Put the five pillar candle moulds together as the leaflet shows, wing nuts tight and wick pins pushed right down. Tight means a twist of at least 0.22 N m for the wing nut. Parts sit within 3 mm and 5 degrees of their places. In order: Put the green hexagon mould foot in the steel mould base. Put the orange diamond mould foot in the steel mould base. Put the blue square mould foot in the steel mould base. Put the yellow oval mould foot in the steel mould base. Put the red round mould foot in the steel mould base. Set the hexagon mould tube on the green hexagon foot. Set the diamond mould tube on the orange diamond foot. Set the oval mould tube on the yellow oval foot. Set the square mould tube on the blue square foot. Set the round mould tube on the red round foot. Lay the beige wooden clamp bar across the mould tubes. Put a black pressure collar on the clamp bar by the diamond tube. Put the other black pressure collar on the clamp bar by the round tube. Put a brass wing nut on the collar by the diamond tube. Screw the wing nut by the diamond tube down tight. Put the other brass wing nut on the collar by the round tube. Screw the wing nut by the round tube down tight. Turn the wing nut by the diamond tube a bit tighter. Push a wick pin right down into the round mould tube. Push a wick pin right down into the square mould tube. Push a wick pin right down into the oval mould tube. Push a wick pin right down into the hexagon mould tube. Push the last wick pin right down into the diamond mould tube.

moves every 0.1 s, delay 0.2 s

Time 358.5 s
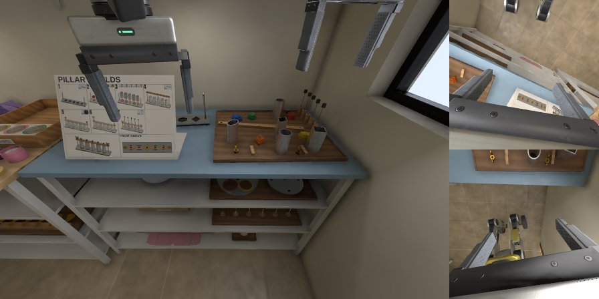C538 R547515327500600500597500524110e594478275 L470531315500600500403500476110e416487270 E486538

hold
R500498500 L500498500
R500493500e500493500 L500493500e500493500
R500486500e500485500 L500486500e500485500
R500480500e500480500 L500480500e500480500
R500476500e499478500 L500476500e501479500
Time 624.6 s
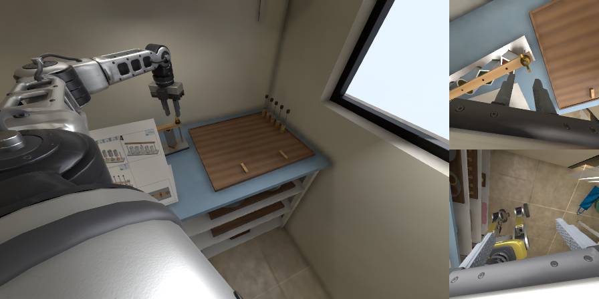C543 R573536233500600500572500431110e586480162 L449589396500600500598500479034e418532331 E543544

hold
B505500494
B517500482
L503501501 B531499467
R503501502 B543498454
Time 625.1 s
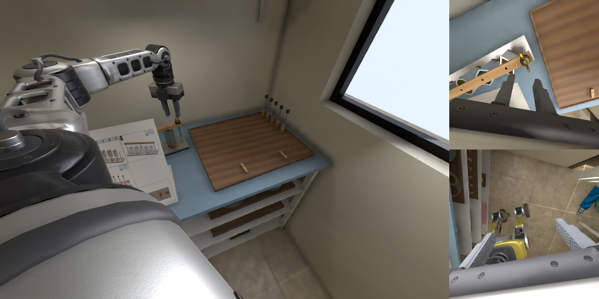C543 R573536233500600500572500431110e586480162 L449589396500600500598500479034e420533333 E543544

B552497443
L501500500 B558497437
B561496434
L501500501 B560496434
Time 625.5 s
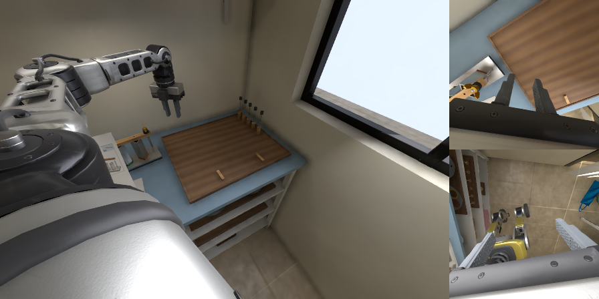C543 R573536233500600500572500431110e587480162 L449589396500600500598500478034e423533336 E543544

B556497439
R500500498 B548498447
B538498458
L498499499 B526499471
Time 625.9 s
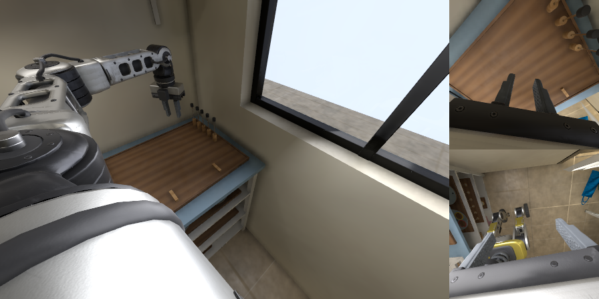C544 R573536233500600500572500431110e586480161 L449589396500600500598500478034e422533334 E543544

L498499498 B512500486
R498499500 L497499498
hold
hold
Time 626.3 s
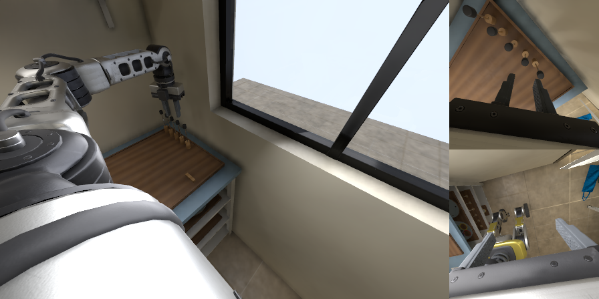C544 R573536233500600500572500431110e585480161 L449589396500600500598500479034e417532331 E543544

hold
hold
hold
L496497507500498500500
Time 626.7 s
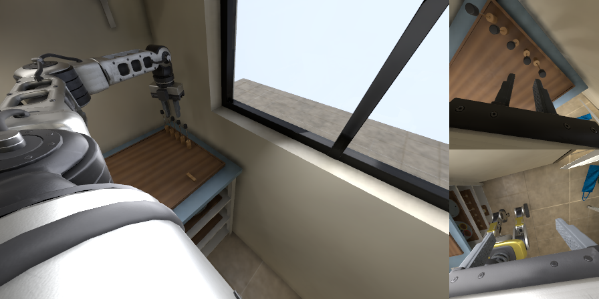C543 R573536233500600500572500431110e585480162 L449589396500600500598500479034e418532331 E543544

L493495515500496500500
L491493520500491500500
L489493520500487500500
L490496518500487500500
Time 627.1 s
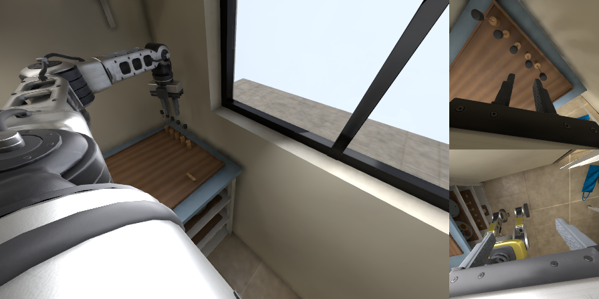C543 R573536233500600500572500431110e586480162 L447588400500600500599500483034e422533334 E543544

L492501515500490500500
L496507509500494500500
L498510504
L499507501501500501500
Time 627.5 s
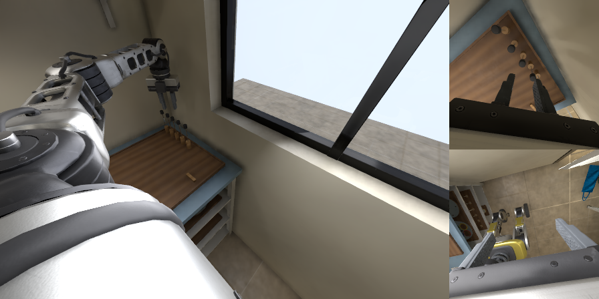C543 R573536233500600500572500431110e586480162 L443587408501600499600499500034e428533337 E543544

L500502500
hold
hold
L500509502
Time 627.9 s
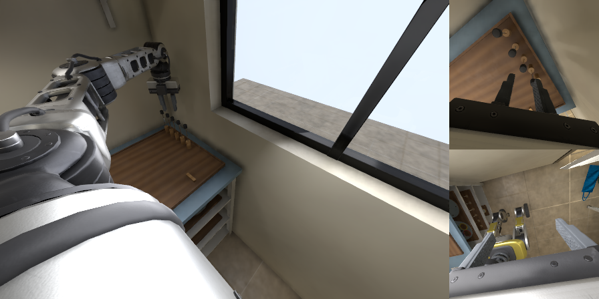C543 R573536233500600500572500431110e586480162 L443589408500600500600500501034e428534337 E543544

L499519503
L499524504
L498524503
L500520502
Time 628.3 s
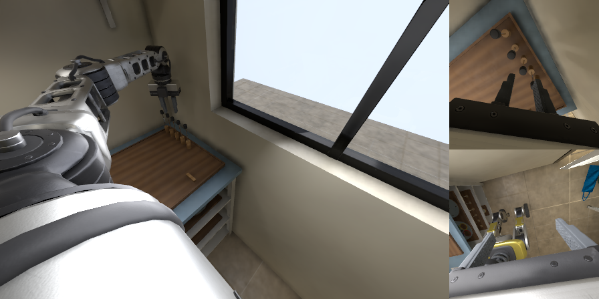C543 R573536233500600500572500431110e586480162 L443595409500600500600500501034e430536338 E543544

L500514501
hold
L500502500
hold
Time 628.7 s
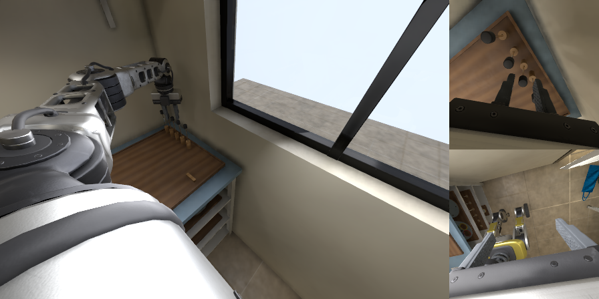C543 R573536233500600500572500431110e586480162 L443602410500600500600500501034e432538339 E543544

L500500500500500500473
hold
hold
hold
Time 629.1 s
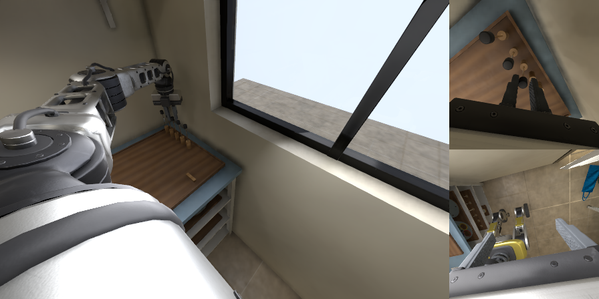C543 R573536233500600500572500431110e586480162 L443602410500600500600500501014e432538339 E543544

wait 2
L500490500
L500478500
L499468499
L497463496
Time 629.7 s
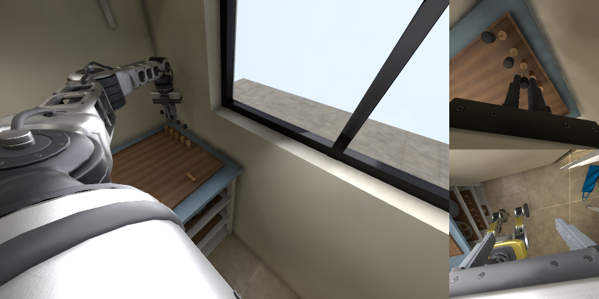C543 R573536233500600500572500431110e586480162 L443598410500600500600500501014e431537338 E543544

L491463488499502500500
L485465480499504500500
L481466475500505500500
L480466474500505499500
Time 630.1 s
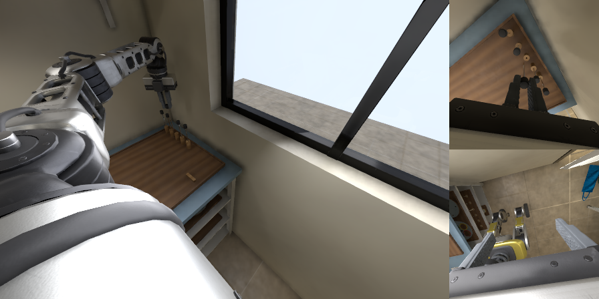C543 R573536233500600500572500431110e586480162 L439582405500600500600500498014e423532335 E543544

L481468476499505499500
L484473479499504500500
L489480484
L493487490500501500500
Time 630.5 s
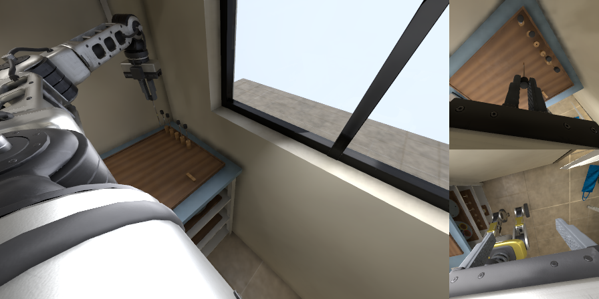C543 R573536233500600500572500431110e586480162 L431568395500600500600500491014e412530327 E543544

L496494495
hold
hold
hold
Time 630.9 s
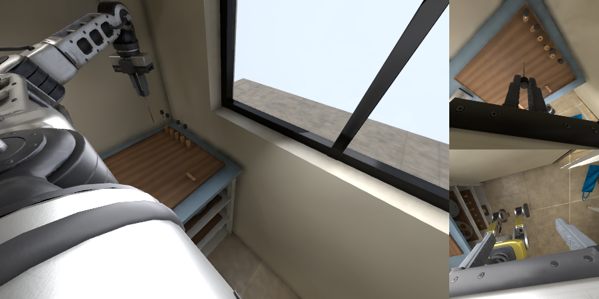C543 R573536233500600500572500431110e586480162 L429564392500600500599500490014e410529325 E543544

B499500503
B498500510
B498500520
L499500500 B497500531
R500500501 L499500500 B495500541
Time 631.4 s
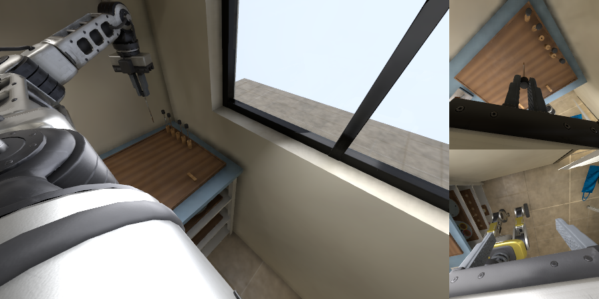C543 R573536233500600500572500431110e586480163 L429564392500600500599500490014e409529324 E543544

L498500500 B494500550
B493499558
B493499565
R500500500 L500500499 B492499570
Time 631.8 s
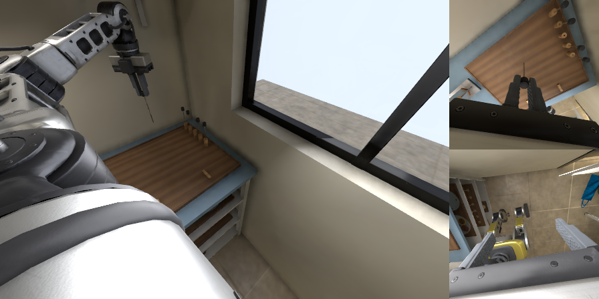C543 R573536233500600500572500431110e587480164 L428565392500600500599500490014e407529322 E543544

B492500574
B491500577
L499500500 B491500579
B491499578
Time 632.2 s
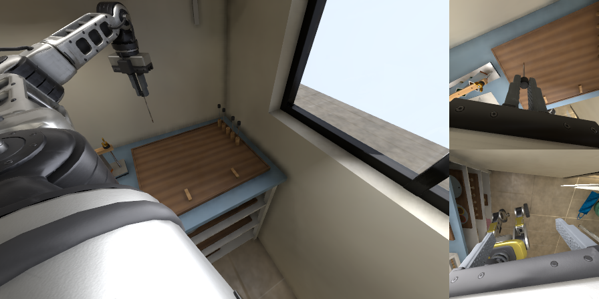C543 R573536233500600500572500431110e587480165 L428565392500600500599500490014e406529322 E543544

B491499576
B492499573
B492499569
L501500500 B493500563
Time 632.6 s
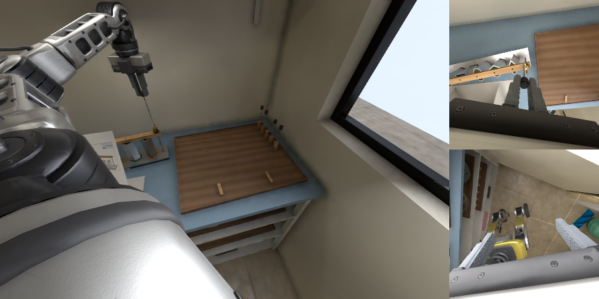C543 R573536233500600500572500431110e587479164 L428565392500600500599500490014e407529322 E543544

B494500555
B495500547
L501500501 B496500538
B497500528
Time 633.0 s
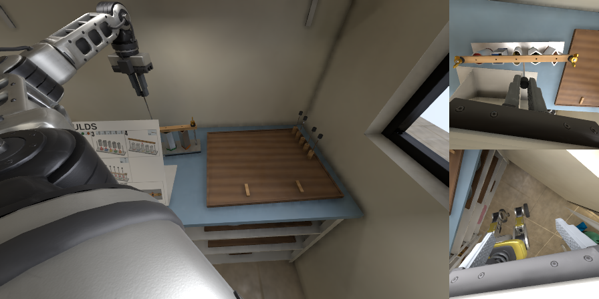C543 R573536233500600500572500431110e587479163 L428565392500600500599500490014e408529323 E543544

L501500500 B498500517
R501500499 L502500500
hold
hold
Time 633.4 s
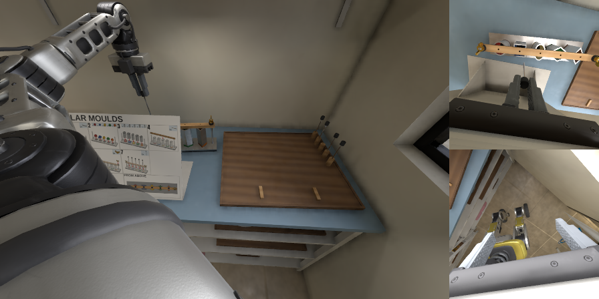C543 R573536233500600500572500431110e586480162 L428565392500600500599500490014e410529325 E543544

hold
R499500500 L500500500
hold
hold
